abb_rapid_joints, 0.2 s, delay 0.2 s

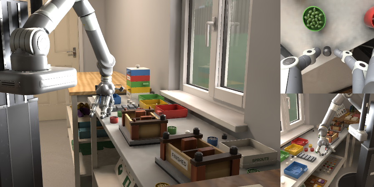R joints -99 45 -14 115 20 27 139, 92 473 784, 0 -1 -100, 15 -99 1, 32, tips 0 -28 176, 30 119 162, 0 27 178, -30 125 157. Torso joints 779. Base. Camera 957 -800 1176, -45 87 -18, 89 46 0
MoveAbsJ [-98.7,45.4,-14.4,114.9,19.6,26.7,138.6], vmax, fine, tool0;
g_MoveTo 31.5;
Set_thumb [0.0,-28.2,175.7];
Set_index [30.3,118.6,162.2];
Set_middle [0.0,26.6,178.1];
Set_ring [-30.3,124.7,157.0];
Set_torso [778.8];
Set_base [0.0,0.0,0.0];

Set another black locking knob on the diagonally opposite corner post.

MoveAbsJ [-98.8,45.5,-14.5,114.9,19.5,26.8,138.6], vmax, fine, tool0;
g_MoveTo 16.5;
Set_thumb [0.0,-20.6,175.7];
Set_index [30.3,124.3,156.8];
Set_middle [0.0,18.1,178.1];
Set_ring [-30.3,124.0,156.9];
